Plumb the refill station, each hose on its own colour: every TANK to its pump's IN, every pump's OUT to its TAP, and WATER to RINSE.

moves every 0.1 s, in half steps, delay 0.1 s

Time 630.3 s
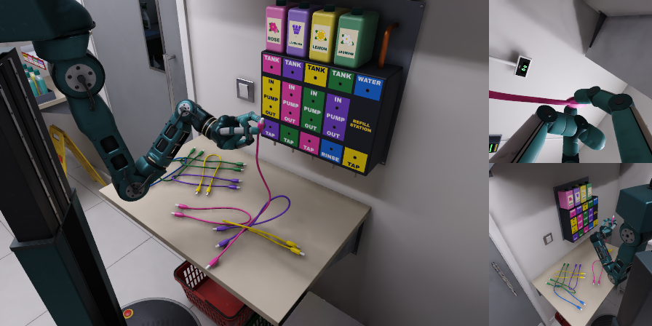C535 R506603438573460444469408526022t500529606i513507650m487507650e420652448

R488378575463530500500
R480378574473530502500
R475376572479528504500
R465378568487528505500
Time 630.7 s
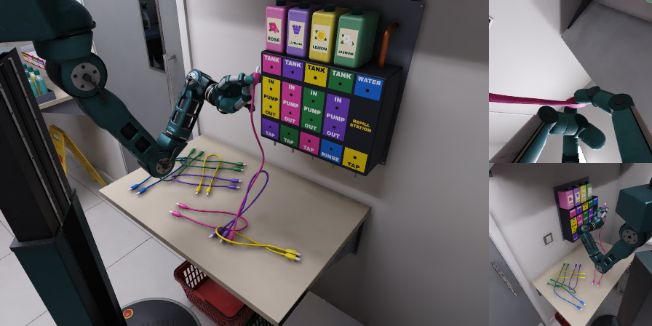C535 R503577453562447442479418552023t500530606i513507650m487507650e435642468

R458376565490528508500
R449378557493526513500
R447384548494524519500
R474432515489518534500
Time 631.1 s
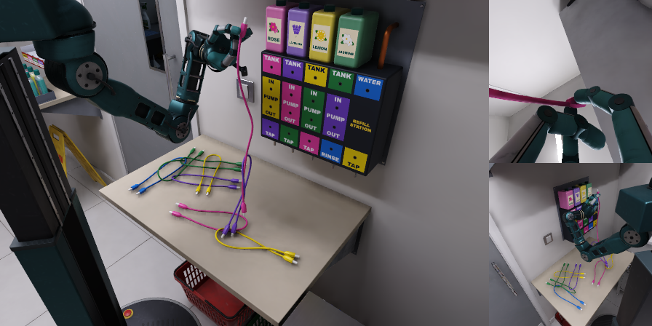C535 R494552466555448435496420560023t500530606i513507650m487507650e442622490

R511490476480512549500
R539540431481512551500
R549566402489516545500
R542582388490516537500
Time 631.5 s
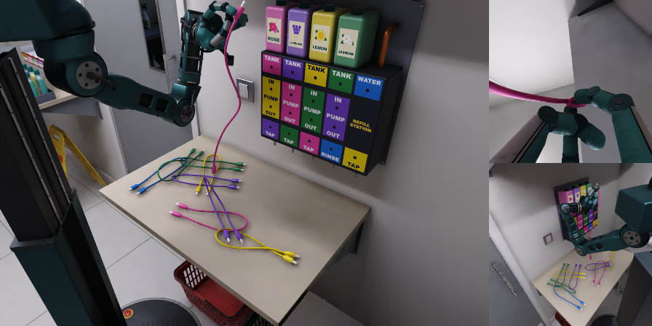C535 R496552460563459434526431567022t500529606i513507650m487507650e447623485

R528588387487510534500
R526596405480500537500
R535604430475488540500
R554612468475476542500
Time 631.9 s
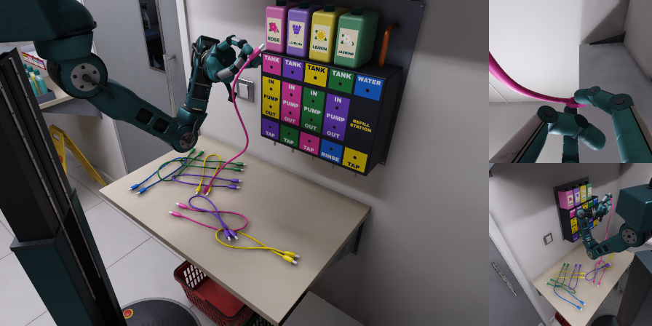C535 R504571438569469435545449573023t500530606i513507650m487507650e443639465

R569614502479468543500
R575614530483464541500
R572614546490464539500
R562614556495464536500
